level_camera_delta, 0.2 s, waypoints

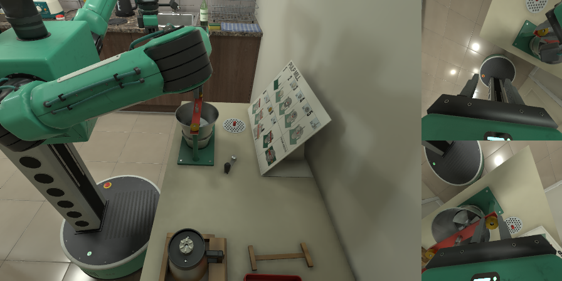R -40 444 747, 0 100 0, 39 0 92, 27. L -214 312 858, -1 100 -1, 24 -1 -97, 60. Base. Camera 624, 1 68 73, 100 -2 0

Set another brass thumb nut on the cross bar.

R501500497500556500473 L500500500500500500500 B500500500
